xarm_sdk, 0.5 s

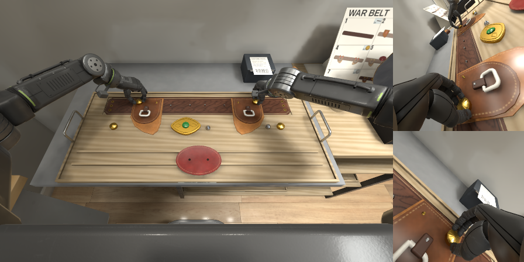R 591 -241 33, 0 0 -100, 100 2 0, 17, tips 8 24 103, 20 55 105, 5 53 105, -8 36 47, -18 35 43. L 593 232 32, 0 1 -100, -41 91 0, 19, tips 16 -23 105, 20 -57 105, 4 -53 105, -8 -36 47, -18 -35 43. Base. Head 0 58. Camera 124 1 551, 53 0 -85, 0 -100 0
right.set_servo_cartesian([591.4, -241.0, 33.0, 179.9, 0.0, 90.9])
right.set_gripper_position(177)
right.move_thumb(8.1, 24.3, 103.5)
right.move_index(20.2, 54.5, 104.9)
right.move_middle(4.7, 53.0, 104.8)
right.move_ring(-8.5, 36.1, 47.0)
right.move_little(-18.2, 34.8, 42.7)
left.set_servo_cartesian([592.8, 231.8, 31.6, 179.7, 0.2, -155.9])
left.set_gripper_position(200)
left.move_thumb(16.4, -23.4, 104.6)
left.move_index(19.9, -56.6, 105.4)
left.move_middle(4.3, -53.4, 104.9)
left.move_ring(-8.5, -35.8, 46.6)
left.move_little(-18.4, -35.5, 42.7)
base.move(0.0, 0.0, 0.0)
head.move(-0.1, 57.9)

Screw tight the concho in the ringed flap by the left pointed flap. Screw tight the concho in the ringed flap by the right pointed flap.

right.set_servo_cartesian([590.9, -240.0, 32.0, 179.6, -0.2, 62.4])
right.set_gripper_position(0)
right.move_thumb(13.5, 39.6, 99.5)
right.move_index(19.0, 47.8, 103.6)
right.move_middle(4.7, 46.3, 102.5)
right.move_ring(-8.6, 36.4, 46.9)
right.move_little(-17.8, 34.8, 42.6)
left.set_servo_cartesian([591.5, 230.2, 31.7, 180.0, -0.1, -184.7])
left.set_gripper_position(46)
left.move_thumb(11.4, -43.3, 97.6)
left.move_index(19.0, -46.7, 102.6)
left.move_middle(5.3, -48.2, 101.9)
left.move_ring(-8.6, -36.0, 46.3)
left.move_little(-18.1, -35.5, 42.6)
base.move(-0.1, 0.1, 0.0)
